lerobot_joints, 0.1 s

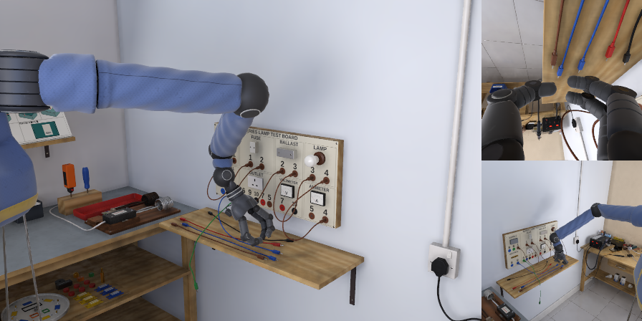R joints 84 49 -117 86 -79 -28 153, 740 -612 891, 1 -54 -84, 94 -28 20, 16, tips 0 -20 159, 15 18 160, -15 18 160. Torso joints 887. Base. Camera -832 -1059 1577, 92 31 -24, 32 -95 -1
{"j1.pos": 83.7, "j2.pos": 49.5, "j3.pos": -117.1, "j4.pos": 86.0, "j5.pos": -78.8, "j6.pos": -28.3, "j7.pos": 152.6, "grip.pos": 10, "thumb_x.pos": 0.0, "thumb_y.pos": -20.3, "thumb_z.pos": 158.9, "index_x.pos": 15.2, "index_y.pos": 18.3, "index_z.pos": 160.2, "middle_x.pos": -15.2, "middle_y.pos": 17.9, "middle_z.pos": 160.3, "t1.pos": 886.8, "forward.pos": 0.0, "left.pos": 0.0, "turn_left.pos": 0.0}

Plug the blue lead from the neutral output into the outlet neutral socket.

{"j1.pos": 83.7, "j2.pos": 49.2, "j3.pos": -117.1, "j4.pos": 85.6, "j5.pos": -79.1, "j6.pos": -28.0, "j7.pos": 152.6, "grip.pos": 11, "thumb_x.pos": 0.0, "thumb_y.pos": -20.3, "thumb_z.pos": 159.0, "index_x.pos": 15.2, "index_y.pos": 18.7, "index_z.pos": 160.4, "middle_x.pos": -15.2, "middle_y.pos": 17.8, "middle_z.pos": 160.3, "t1.pos": 886.9, "forward.pos": 0.1, "left.pos": 0.0, "turn_left.pos": 0.0}
